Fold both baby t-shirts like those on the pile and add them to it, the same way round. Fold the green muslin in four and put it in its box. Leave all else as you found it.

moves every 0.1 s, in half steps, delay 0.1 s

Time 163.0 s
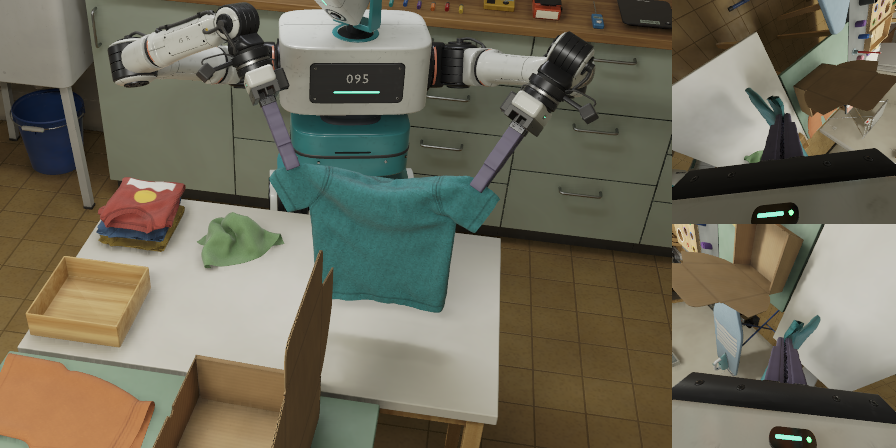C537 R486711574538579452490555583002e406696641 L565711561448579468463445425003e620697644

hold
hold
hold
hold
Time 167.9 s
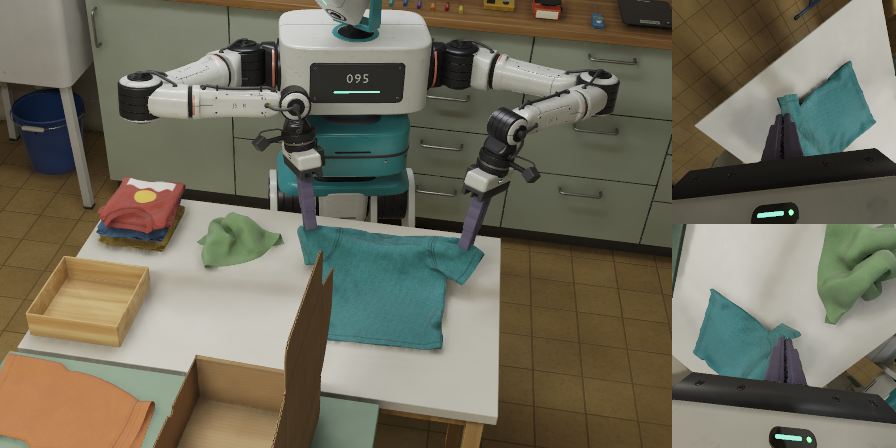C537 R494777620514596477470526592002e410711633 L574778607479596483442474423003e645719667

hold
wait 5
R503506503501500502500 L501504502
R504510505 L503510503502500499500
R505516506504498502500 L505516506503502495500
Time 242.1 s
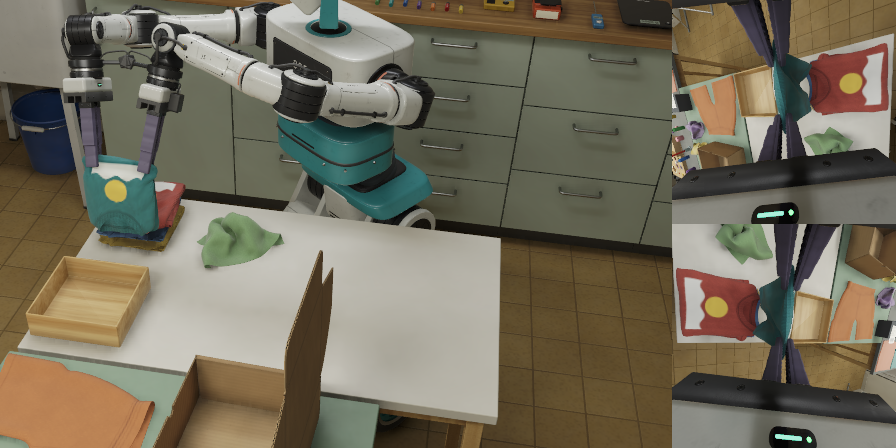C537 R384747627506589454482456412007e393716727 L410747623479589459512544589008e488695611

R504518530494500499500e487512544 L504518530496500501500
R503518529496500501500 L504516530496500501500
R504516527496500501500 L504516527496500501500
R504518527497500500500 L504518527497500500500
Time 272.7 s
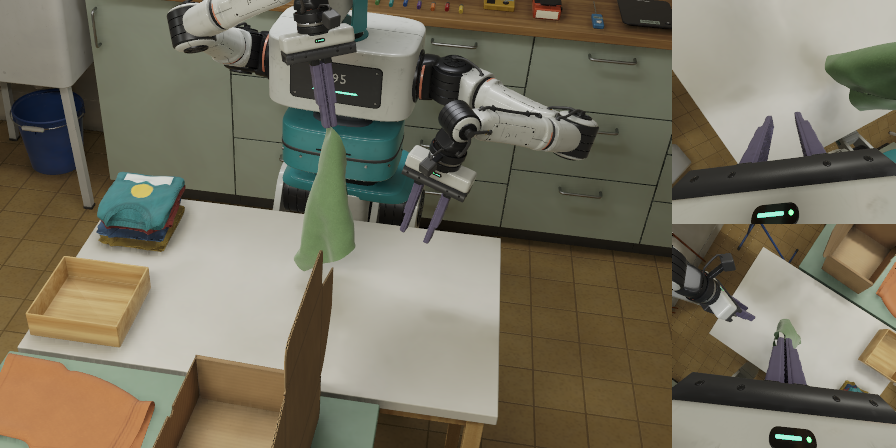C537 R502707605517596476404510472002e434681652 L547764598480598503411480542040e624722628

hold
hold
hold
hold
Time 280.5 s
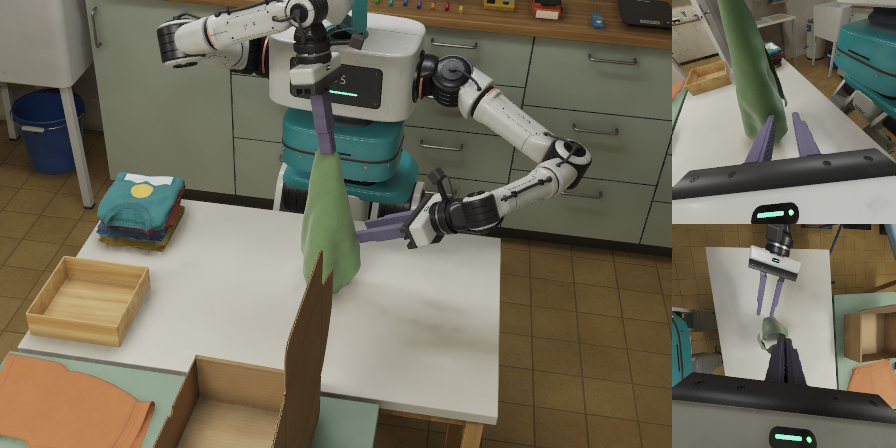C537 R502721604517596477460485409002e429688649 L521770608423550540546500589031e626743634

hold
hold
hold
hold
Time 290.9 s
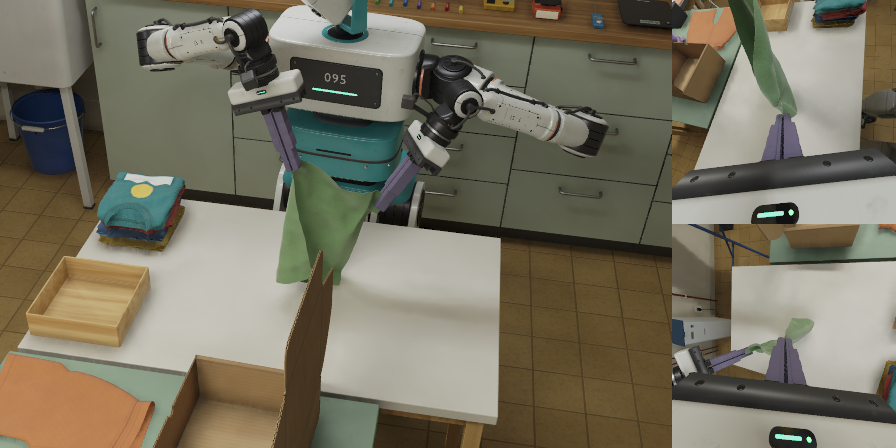C537 R486723592533593484409536522002e418693652 L528753605446582481482511598002e632726638

R487502490511526494500 L505478488500496484500
R487502490509526492500 L505478488500496484500
R487504490509524492500 L505476488499496486500
R487502490511524494500e495498504 L504476489499496486500
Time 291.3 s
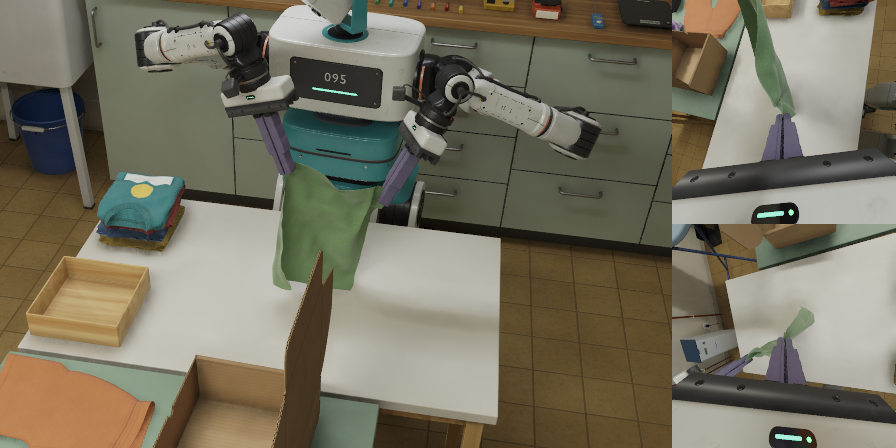C537 R483724590535593485417538541002e417693653 L529748602456587480481513597002e626723630

R490502490512524493500e498496504 L501476489500496484500
R490502490512524493500 L501478489501496486500
R488504492511524494500 L501478492501496486500
R489502493511524494500 L501478492500496487500
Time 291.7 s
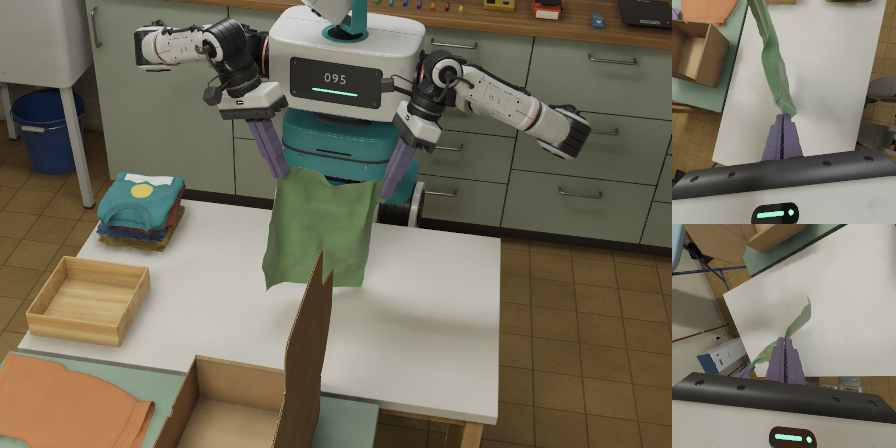C537 R481724588537592487429538559002e416693653 L530742600466592479480514597002e618719623

R491502492511524494500 L499478493500496487500
R491504492512524493500 L498478491498498488500
R492504494513524494500 L498478491498498488500e475466489
R492502494513524494500 L499478493500496490500e479462494
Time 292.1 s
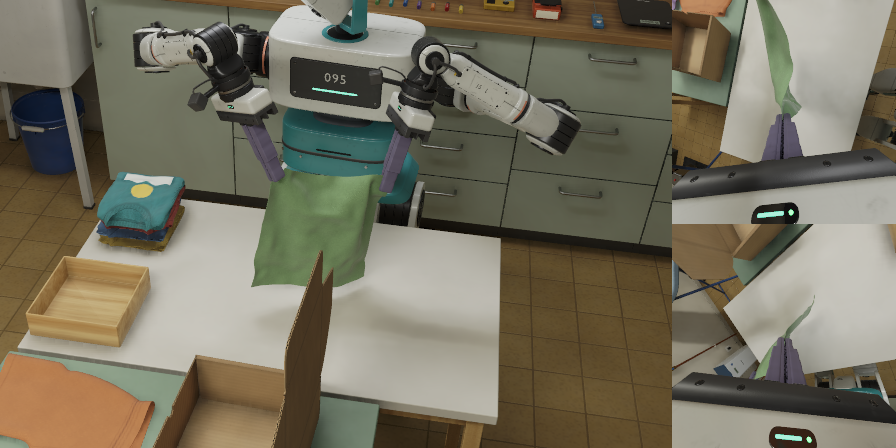C537 R479725587539591488443535574002e416694653 L530738598476594478479517596002e611713619

R492500494512524493500 L498478494500496490500e476464493
R492502494512524493500 L498478494501498489500e474466493
R489502493513524494500 L498478494501498489500e476466496
R492502494512524495500 L498478494500496490500e477466498
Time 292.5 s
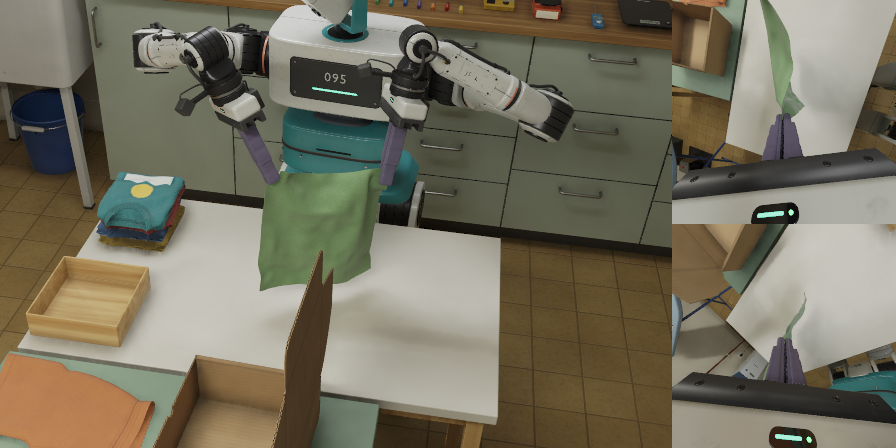C537 R477725585542590489459530586002e415695653 L529733597484596478479518596002e606706617

R495502494512522495500 L498478494498496488500e475466498
R493502495511522494500 L499478496498498488500e477466501
R493504495511520494500 L497482497500498490500e481470502
R495502497509516495500 L497486497e485474504
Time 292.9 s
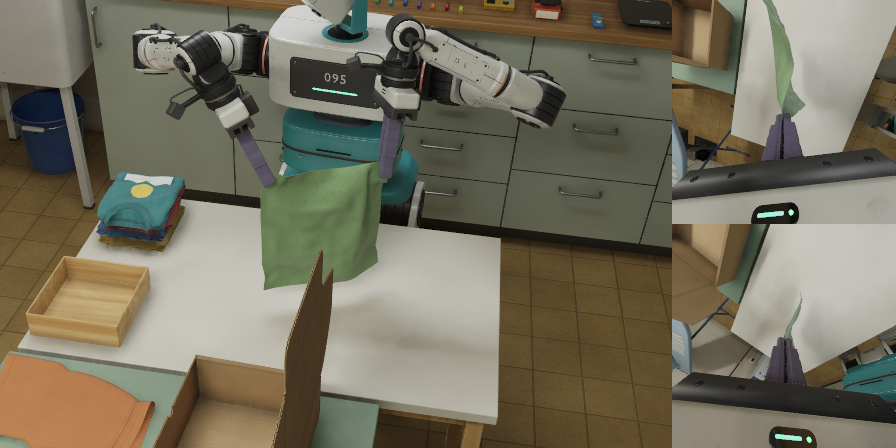C537 R475726584544589490476523594002e415695653 L529728596493597478478520595002e600698617

R499500498506512498500 L497490497499498496500e490478503
R499500498 L499494498e494488502
R500500500502502499500
R500500500
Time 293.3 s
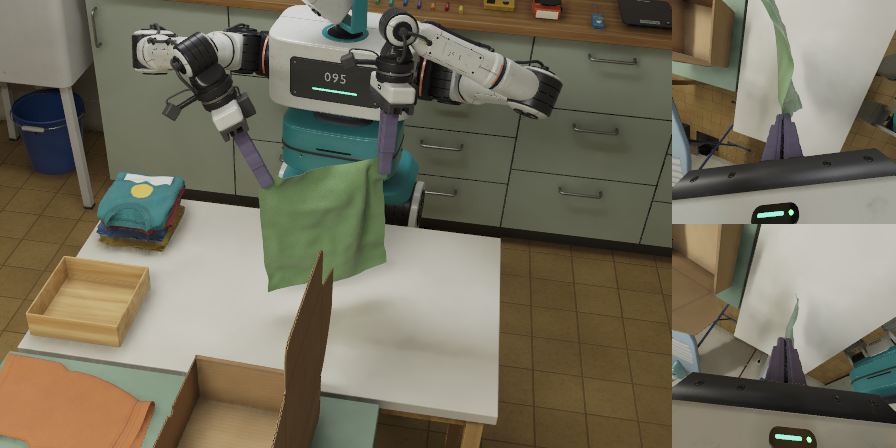C537 R475726583545589490483520597002e415695653 L528726596496597477478521595002e598694618

hold
hold
hold
hold
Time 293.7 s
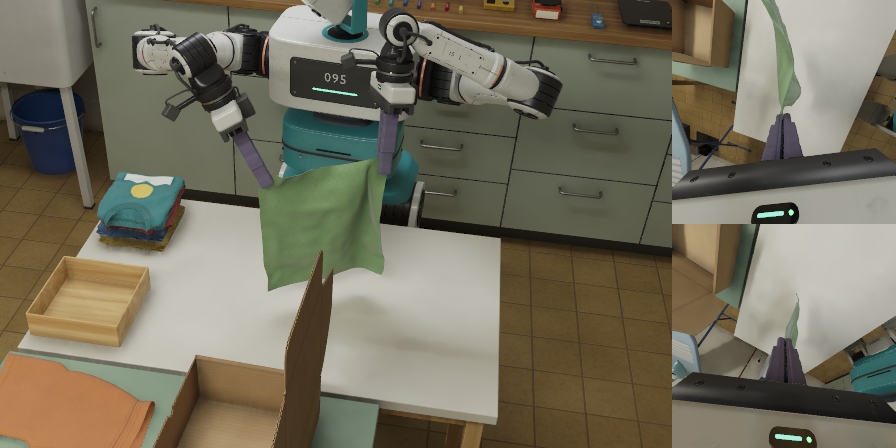C537 R475726584545589490483519597002e415695653 L528726595496597477478521595002e598694618

hold
hold
hold
hold
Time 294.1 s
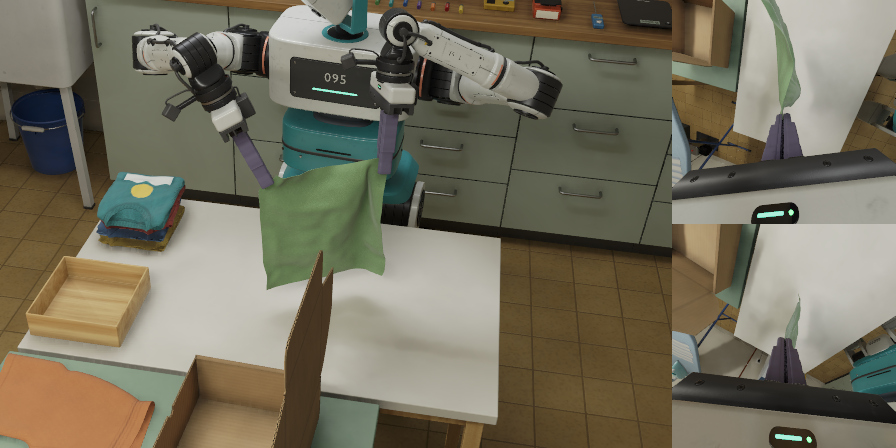C537 R475726584545589490483519597002e415695653 L528726595496597477478521595002e598694618

hold
hold
hold
hold
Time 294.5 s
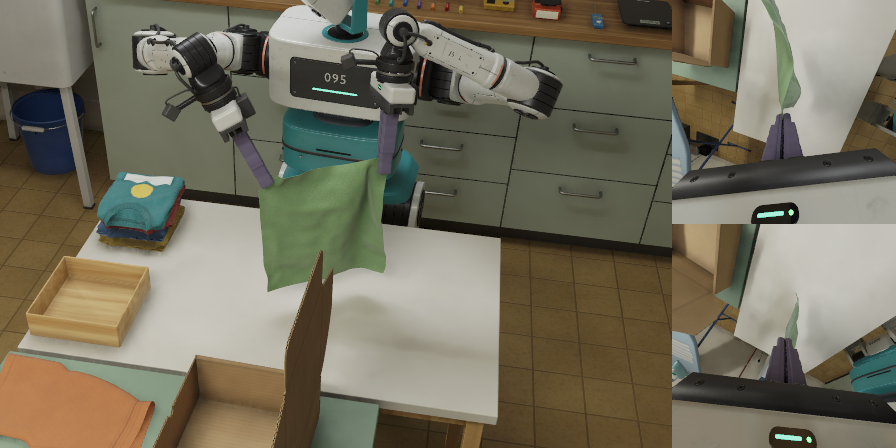C537 R475726584545589490483519597002e415695653 L528726595496597477478521595002e598694618

hold
hold
hold
hold
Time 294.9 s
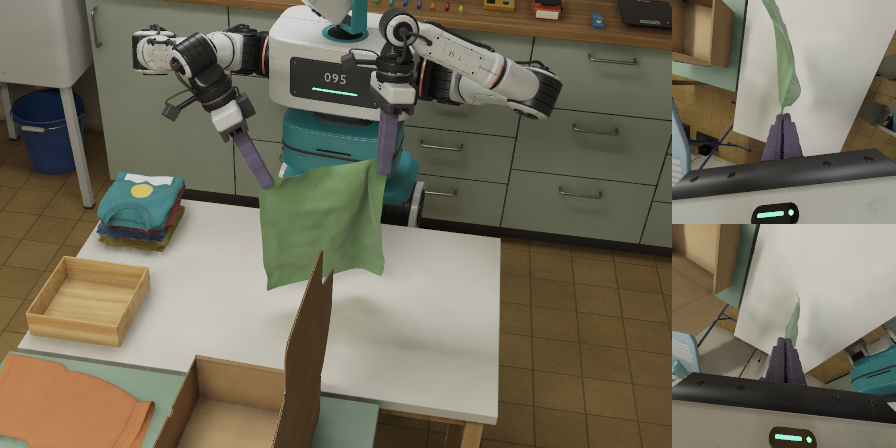C537 R475726583545589490483519597002e415695653 L528726595496597477478521595002e598694618

hold
hold
hold
hold
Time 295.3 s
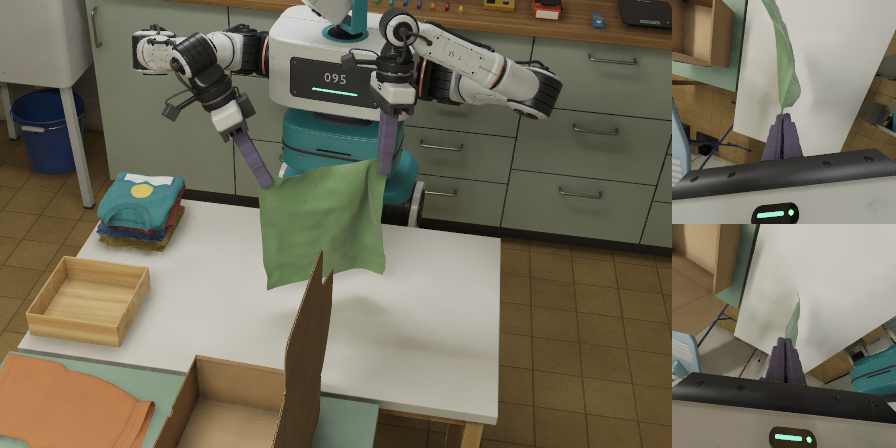C537 R475726583545589490483519597002e415695653 L528726595496597477478521595002e598694618

hold
hold
hold
R497506497 L503510497500500497500
R498514494497500500500 L506520498499500496500e507496505
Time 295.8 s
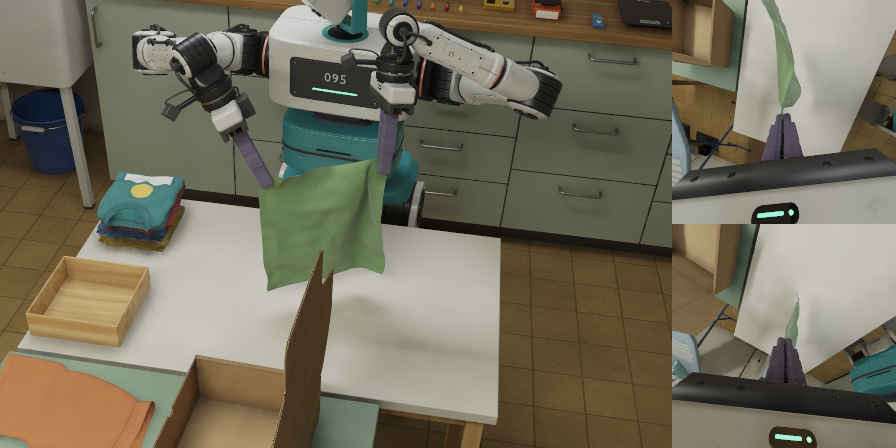C537 R475726583545589490483519597002e415695653 L528726595496597477478521595002e598694618

R495522494494502499500 L507530496498498494500e513490510
R494526499493502498500 L507534499498498494500e512488511
R494530505493502498500 L502538506498500494500e508488509
R493534511 L497540513496500493500e502484509
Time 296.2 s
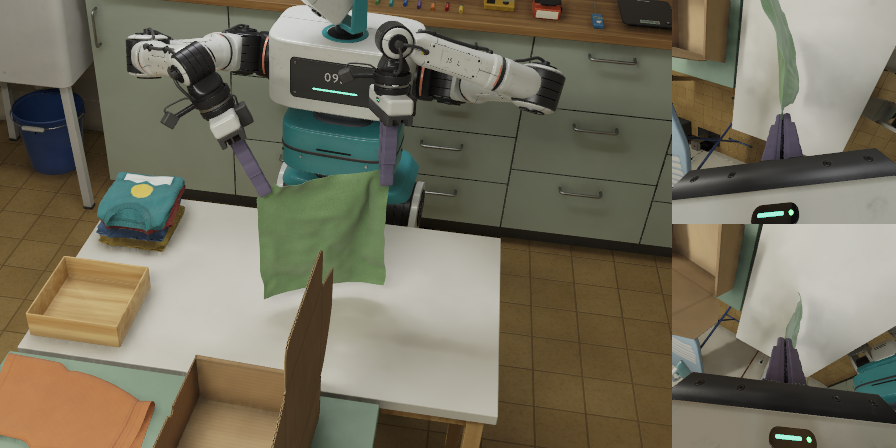C537 R474731583546588486484524596002e411698654 L530733595500597476478523595002e600692619

R492536522496500498500 L495538522496498493500e495480507
R491536530 L494538531496498493500e491488502
R491534533497502500500 L494536534498500494500e490496498
R493534532 L494534534502500496500
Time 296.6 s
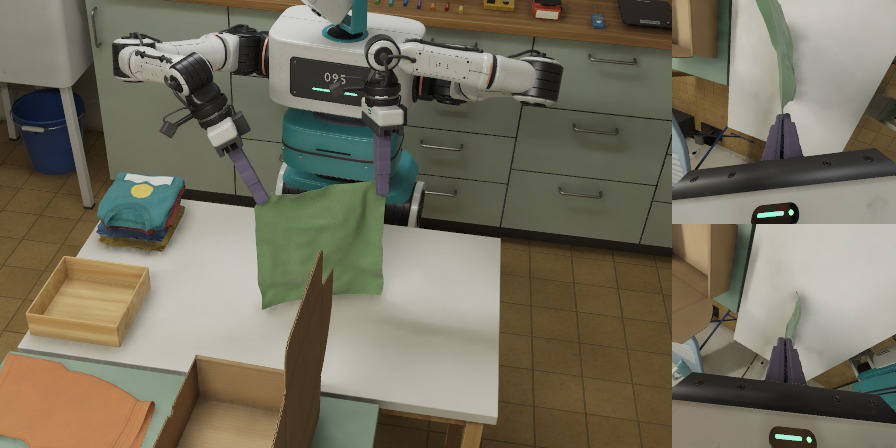C537 R472739588546587483485527595002e403702659 L529742600506596473479528594002e599689620

R493532532 L493532532503500497500
R491532533 L491532533502500496500
R492532535 L492532535
R492532535502498499500 L492532535502498499500
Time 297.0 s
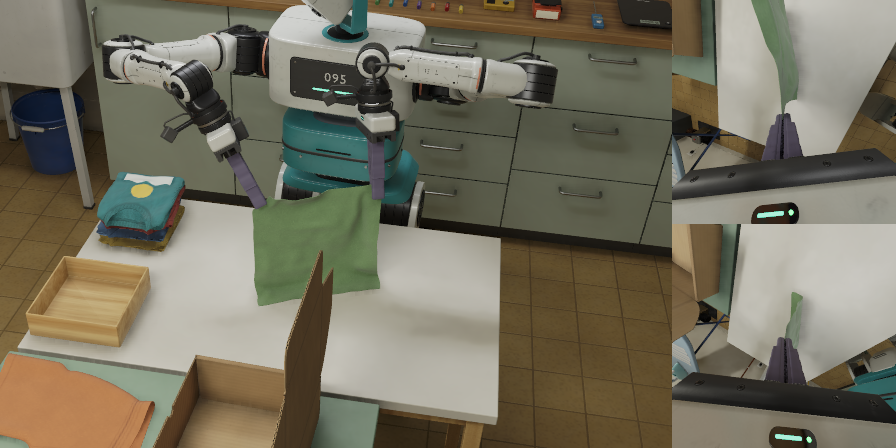C537 R470746595546587482485527595002e396706665 L527749608509596474480527594002e596689619

R492534535503498500500 L492534535504498499500
R492534535506498501500 L491534533506500498500
R491534533507500502500e486508517 L491534533507500499500
R491534533507500502500e484504521 L492534535506500501500
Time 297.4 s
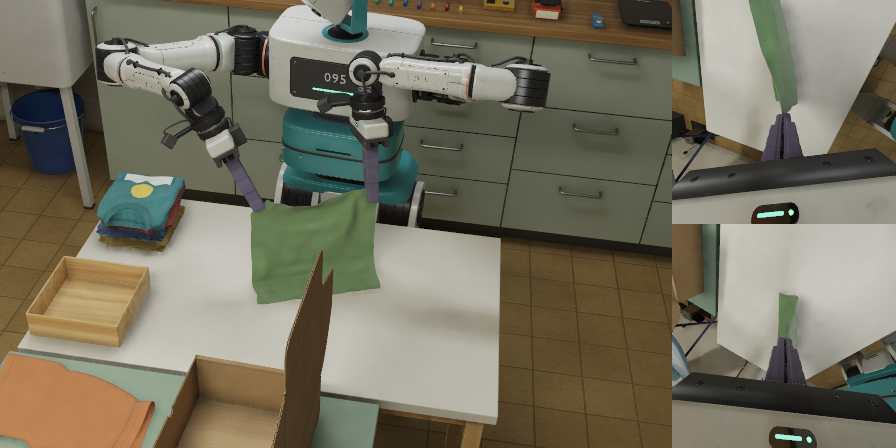C537 R469754603546587485484525596002e392710669 L525756615510597477480525595002e593691617

R492534535507498502500 L492534535506500501500
R492534535507498502500 L491534533508500501500
R491538533510498502500 L491534533511500501500
R491536533513498503500 L494534534513500503500
